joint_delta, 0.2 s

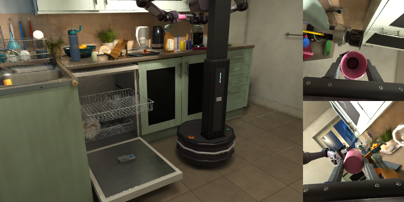R joints 48 56 -78 101 1 49 94, 463 -21 1231, 2 99 14, 82 7 -57, 46. L joints 50 71 -89 126 18 8 152, 459 47 1232, 52 -85 -4, 9 1 100, 55. Torso joints 941. Base. Camera -1645 1081 1219, 89 -31 -33, -34 -94 -3

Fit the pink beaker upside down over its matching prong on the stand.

R499500501501501500501498 L501501500501499500500515 B500500500
